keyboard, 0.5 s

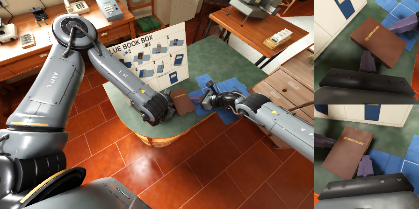R 203 559 296, -54 73 42, 61 -1 79, 0. L 76 559 258, 44 71 54, 78 0 -63, 0. Base. Camera 1421, 0 91 42, 100 0 0

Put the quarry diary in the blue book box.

R> d20 r34 w5 L> d21 r34 w5
